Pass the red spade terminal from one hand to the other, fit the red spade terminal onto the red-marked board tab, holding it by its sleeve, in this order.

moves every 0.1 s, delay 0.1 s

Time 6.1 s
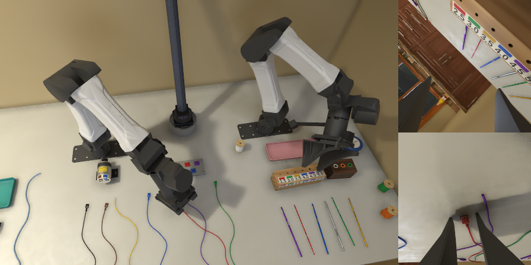C555 R485705326538585464567501574026 L581682343474555421579559516075

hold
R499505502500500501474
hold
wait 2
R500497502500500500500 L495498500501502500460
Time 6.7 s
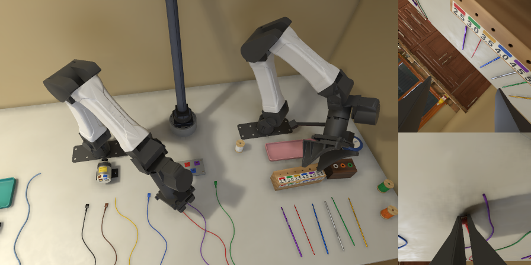C555 R485705326538585464567502574008 L581682343474555421579559516075

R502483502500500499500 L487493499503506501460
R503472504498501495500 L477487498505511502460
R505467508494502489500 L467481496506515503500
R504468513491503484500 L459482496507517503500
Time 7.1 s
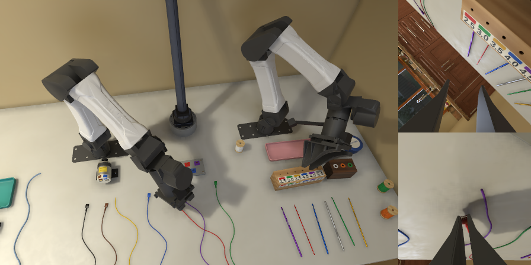C555 R485702327538585464568501574008 L576680343467557425579561512035

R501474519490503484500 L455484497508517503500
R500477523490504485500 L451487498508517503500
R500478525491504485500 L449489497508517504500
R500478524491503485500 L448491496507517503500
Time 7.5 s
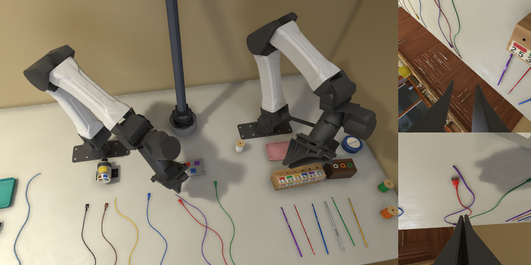C555 R486690334553570452570496571000 L558674342447561441577564498026

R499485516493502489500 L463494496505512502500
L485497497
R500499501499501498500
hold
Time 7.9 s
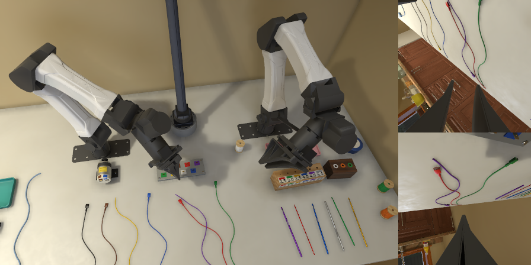C555 R486684340560558445571492569000 L543671342436562456573568490026

R500500500500500500515 L500500500500500500500
R500501500502500502500
R500501499504501505500
R500503496507503508500
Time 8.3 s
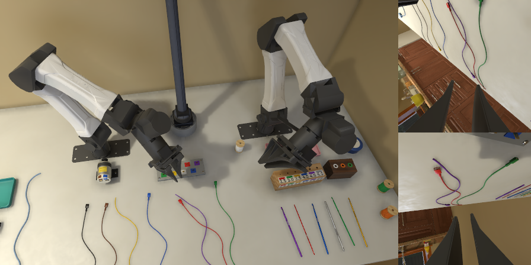C555 R486684340560558445572492569015 L543671342435562456572568490026

R499506491509504510500
R497512487511504512500
R495518485511504514500
R495524485511504514500
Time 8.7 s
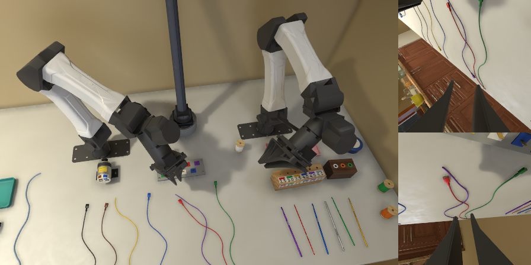C555 R485688337549572450575494566015 L543671342435562456572568490026

R495529486511503514500
R495530489509503511500
R494527493506502507500
R496519497503501504500
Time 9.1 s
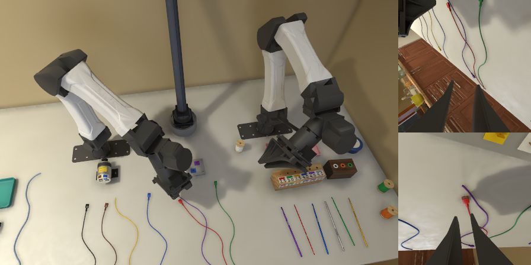C555 R483698332533585459579499562015 L543671342435562456572568490026

R498511498
hold
hold
R498505500
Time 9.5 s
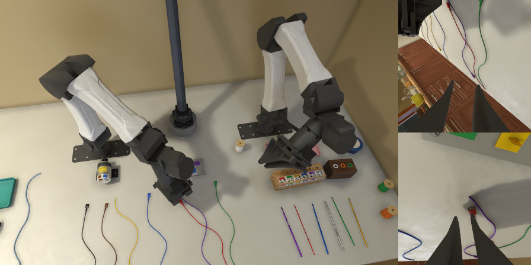C555 R483702331531587460579500561015 L543671342435562456572568490026

R504503499500500500500
R509502498499500499500
R509504498499500500500
R508507499
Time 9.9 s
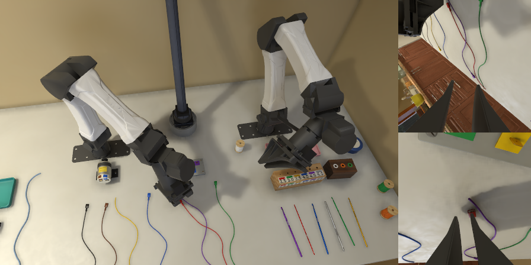C555 R484703331530587460579500561015 L543671342435562456572568490026

R506505500
hold
R502501499499500500500
hold
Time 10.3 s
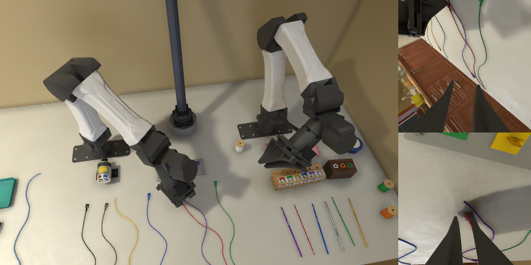C555 R485704331530586460579501561015 L543671342435562456572568490026

hold
R504498500
R506496500
R506498499
R503503499
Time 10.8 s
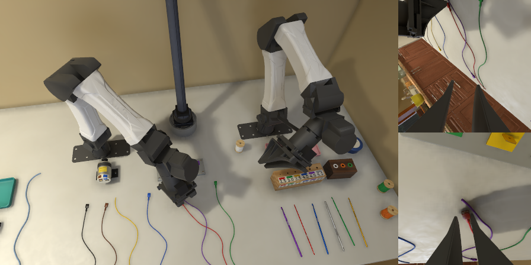C555 R486704331530586460579501561015 L543671342435562456572568490026

R501506499
R501506499
hold
hold
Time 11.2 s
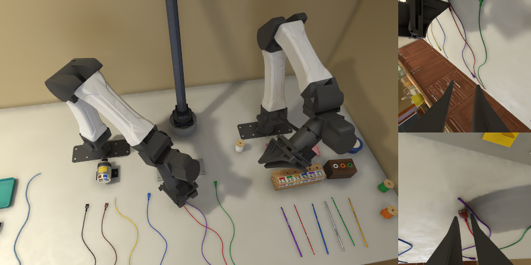C555 R487704330531586459579500561015 L543671342435562456572568490026

hold
R495507502
R494509502
R495508502500500502500
hold
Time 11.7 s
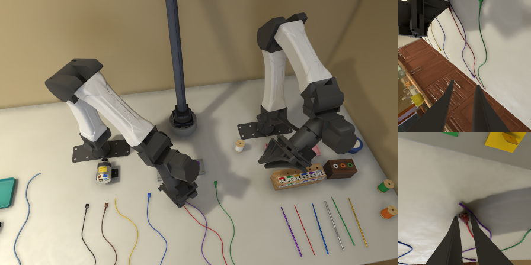C555 R487705331531586459579500561015 L543671342435562456572568490026

hold
R495506502500500502485
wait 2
R494510503502500503500
R498500503502500502500 L496498500501502500500
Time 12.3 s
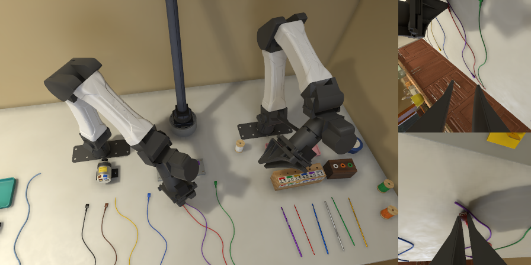C555 R487705330532585458579501561008 L543671342435562456572568490026

R503483503501500499500 L489496500502506501500
R504472505497500495500 L480493499504511502500
R506467509492501489500 L471491497505515503500
R504469513489501486500 L464491497506518503500
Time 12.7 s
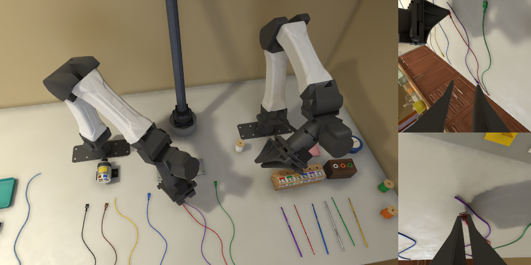C555 R486701331532585458579500561008 L539671342432563463571569487026

R501475516488502485500 L461493497506518503500
R499479518488502486500 L459496498507518503500
R498479521488503486500 L458498499506518504500
R498477520488503486500 L457500499507518504500
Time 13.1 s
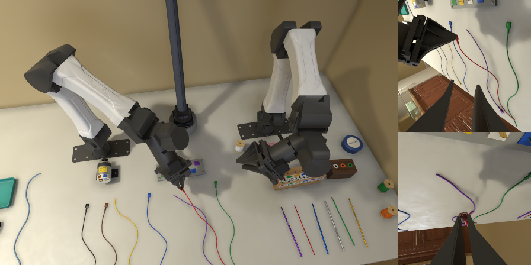C555 R488690337546570445580494560008 L525668341423563486564573476026

R499476518488502485500 L457501498507518504500
R501481512489502487500 L457503497507518503500
R501488507491501490500 L458505497506518503500
R501495503494501494500 L461507499506518503500
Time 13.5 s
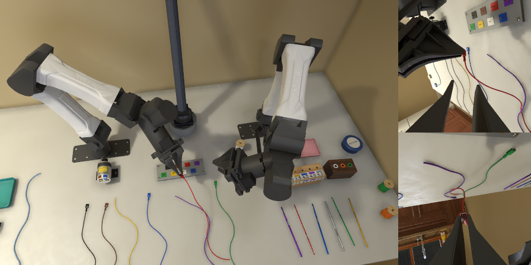C555 R487681344555551434580489559008 L509669341420560511554578467026

L464509500507519504500
R501499501498500498500 L467510501506516503500
R500499500 L472510500503509503500
L479507500501504502500
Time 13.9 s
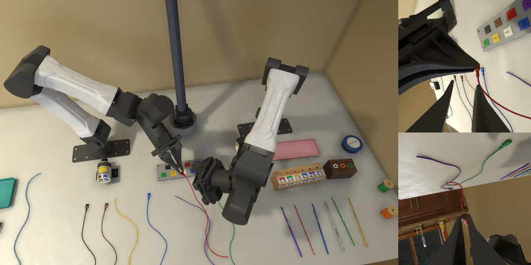C555 R488680345557545431580488559008 L495672340424555534543582463026

hold
hold
hold
L500503499500500502500
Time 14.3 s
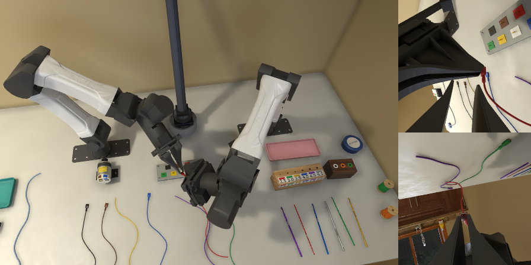C555 R488680345557545431580488559008 L491674340425555537541583461026

L503506500500500503500
L504513501501500503500
L504519500502500503500
L498519500502500503500
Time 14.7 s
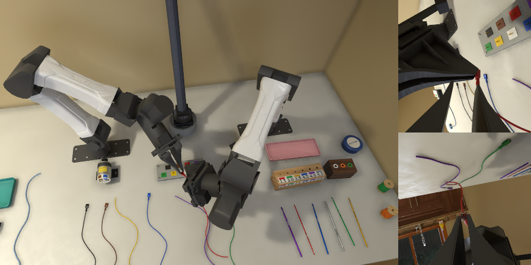C555 R488680345557545431580488559008 L492677341423553537539583461026

L492518500
L490512498
L490507499501500501500
L493504500
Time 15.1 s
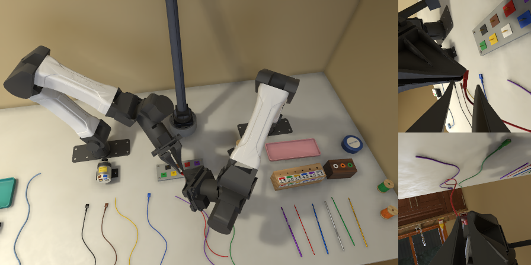C555 R488680345557545431580488559008 L490682340422551537537584462026

L495503500
hold
hold
hold
L496504501501500501492
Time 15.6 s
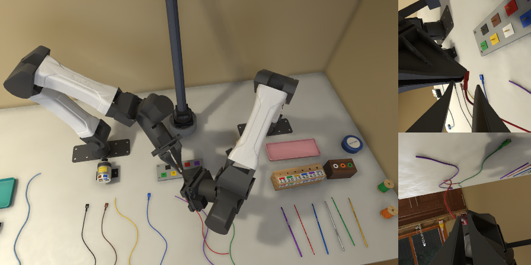C555 R488680345557545431580488559008 L489682340422551537537584462026

L495506503502500501474
hold
L498505503502501500500
L498504502
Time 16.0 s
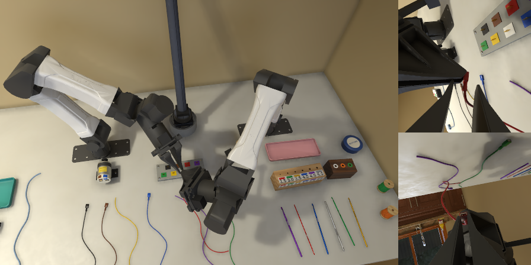C555 R488680345557545431580488559008 L488683340422551537537585462026

hold
L498503502
R500498500499500499518
hold
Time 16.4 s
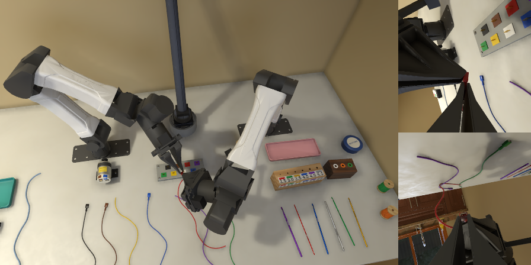C555 R488680345557545431580488559008 L488683340422550537537585462003

hold
hold
R499498500
R495495504500500500500
R489492508502500501500
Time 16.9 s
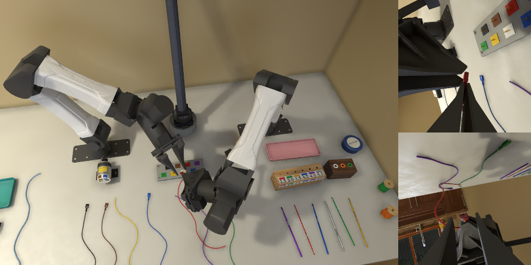C555 R488680345557545431580488559026 L488683340422550537537585462003

R486492509506500505500 L498501505497502498500
R486491507509500507500 L499500508491504497500
R486491506512500509500 L500500511486506496500
R483492503513501509500 L501498513484507496500
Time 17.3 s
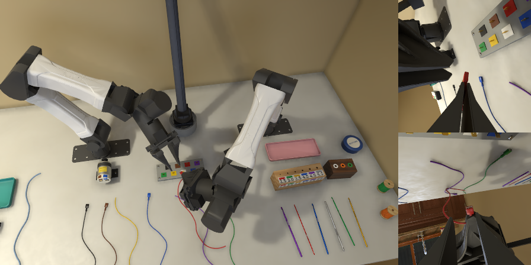C555 R483679348554554435580490559026 L488684341424554537538582457003

R481494500513501510500 L501499514482508495500
R480497499513501510500 L501500514482509495500
R478498497514501511500 L501502514482509495500
R478498496513500511500 L502503514482508495500
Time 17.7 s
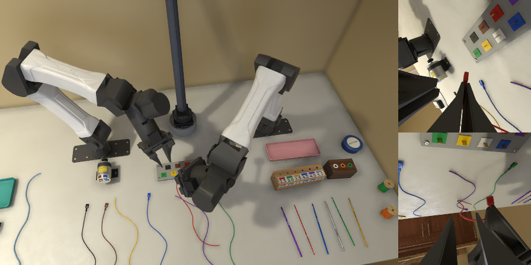C555 R476677348545571446582491556026 L488684346431565531537569437003

R481498496511500509500 L502503515482508494500
R486498498508500506500 L501502514482508494500
R492498498 L500503513482508495500
R497497499 L501504513483508495500
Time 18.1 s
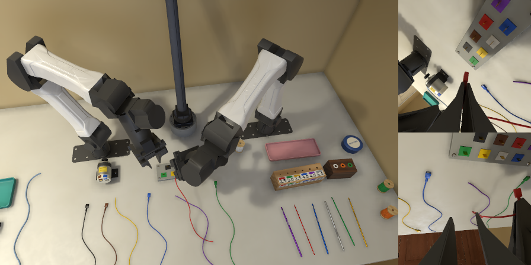C555 R468677347536583457583492555026 L488686352439577522534550420003

L501505512483508495500
L502505512482509495500
L502506512482509495500
L501507511483508495500
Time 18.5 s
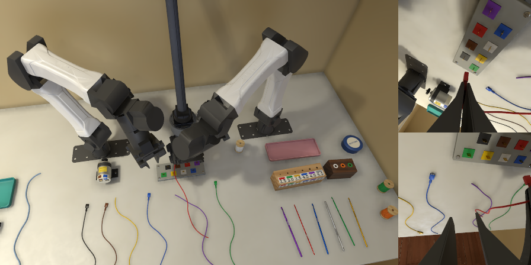C555 R467677347535584458583493555026 L488688357447584510527528408003

L500509508483508495500
L501511507483508495500
L502516506489505496500
L503520506495502497500
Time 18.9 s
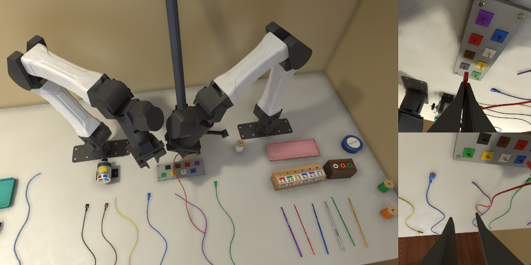C555 R467677347535584458583493555026 L489692360453588496518505402003

L502515504
hold
hold
hold
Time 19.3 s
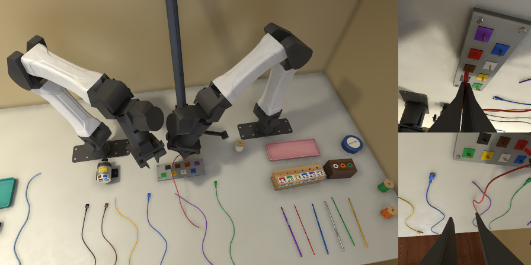C555 R467677347535584458583493555026 L489696361455589493517501401003

L502503498501501498500
L503503496501502497500
L504503495501502496500
L503502494501501497500
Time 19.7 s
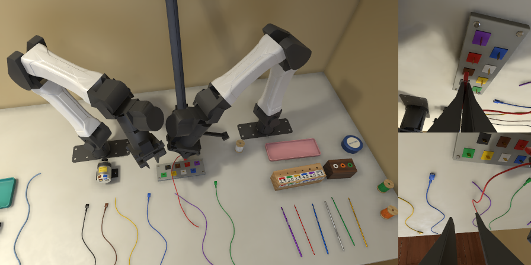C555 R467677347535584458583493555026 L490697361457590494515501401003

L502504495501501498500
L501507498
L500507500
hold
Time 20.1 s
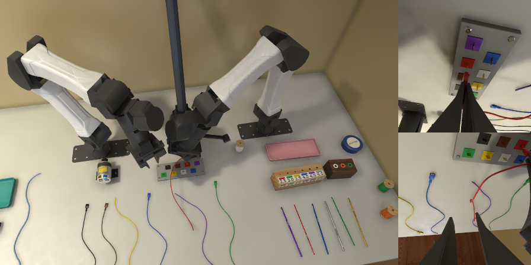C555 R467677347535584458583493555026 L491699360460591495514501401003

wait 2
L501503501500500500500
L502502501
L503505500
L502508501501500499500
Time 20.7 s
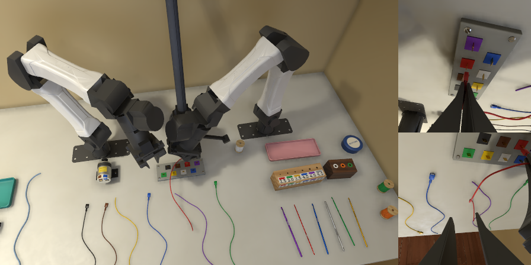C555 R467677347535584458583493555026 L491699360459591495515501401003

hold
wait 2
L501506500
L501508501
L501510501501500499500
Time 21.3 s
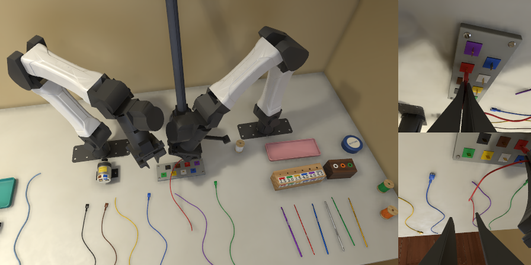C555 R467677347535584458583493555026 L492701360460591495515501401003

L502510502
hold
L502510501
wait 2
L504517503502500497500
L506524505502500496500
L509530505503500494500
L512537506504501492500
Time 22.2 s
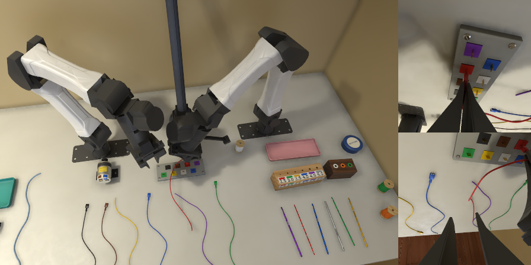C555 R467677347535584458583493555026 L491701360460591495514501401003

L515543509505501490500
L517548512506501489500
L519552512506501488500
L520552512506501488500
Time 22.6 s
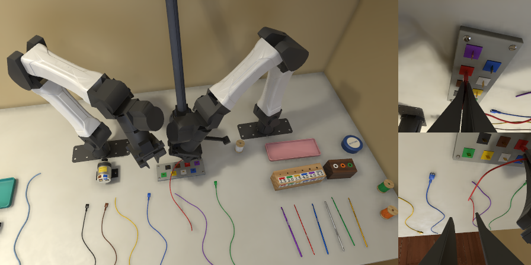C555 R467677347535584458583493555026 L492703360461592495514501401003

L521550512
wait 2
L516538510505501490500
L511526508504501493500
L507514506503500495500
L503504504502500498500
L500496502501500499500
L497489500501500500500
L497488500500500501500
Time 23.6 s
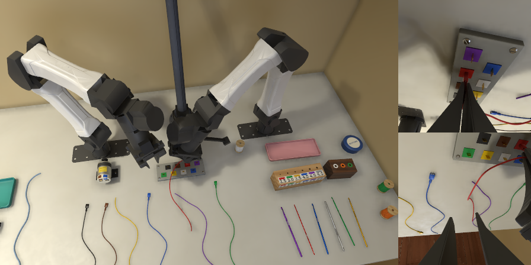C555 R467677347535584458583493555026 L491703360459591495514501401003

L496488500500500501500
L497488500
hold
L497489500
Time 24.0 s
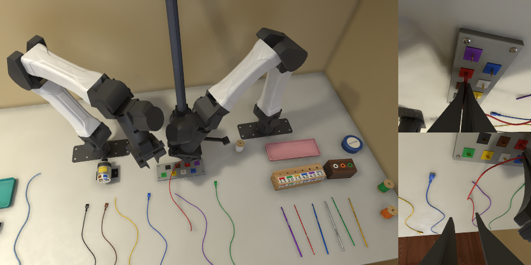C555 R467677347535584458584493555026 L491702360460592495514501401003

L498496501500500501500
L500503502501500500523
L500504502
L500505503
hold
L503503504
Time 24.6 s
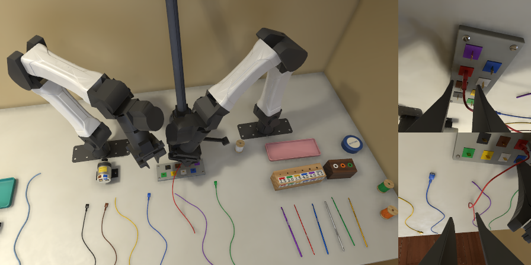C555 R467677347535584458584493555026 L491703360459591495514501401026

L506496504
L510488504
L511473504
L510461501
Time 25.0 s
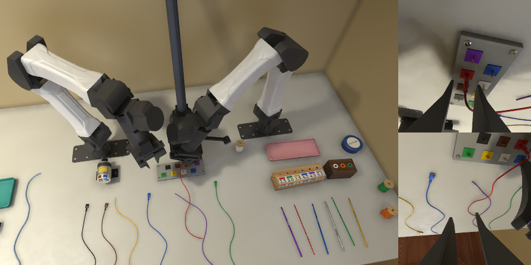C555 R467677347535584458584493555026 L493702361461592496515502401026

L507454499
L505456500
L504464502
L503473502
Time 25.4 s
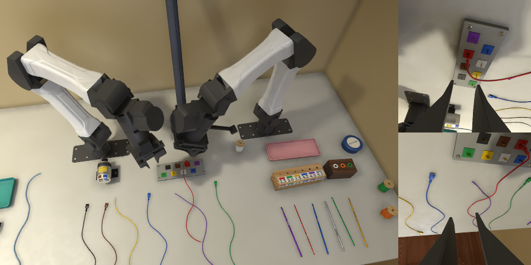C555 R467677347535584458584493555026 L497687361461592496515502401026

L502483501
hold
hold
hold
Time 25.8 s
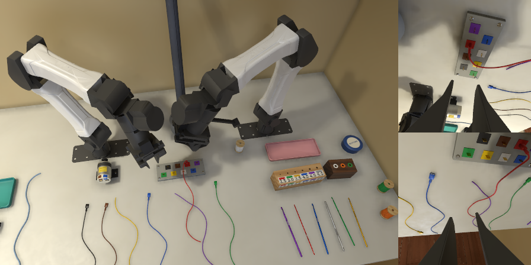C555 R467677347535584458584493555026 L498681362461592496515502401026

hold
hold
hold
hold
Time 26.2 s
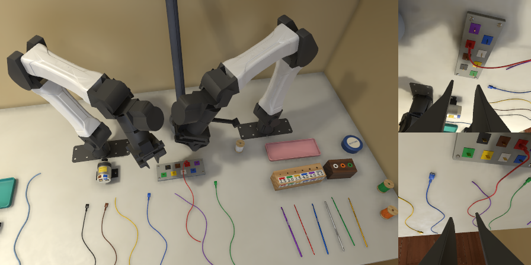C555 R467677347535584458584493555026 L498681362461592496515502401026

hold
hold
hold
hold
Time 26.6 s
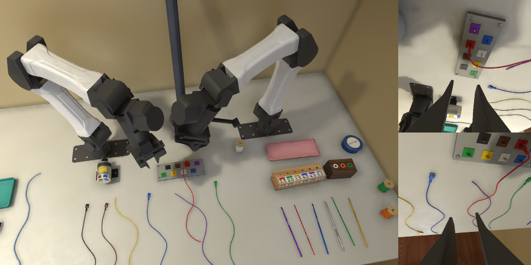C555 R467677347535584458584493555026 L498681362461592496515502401026

done
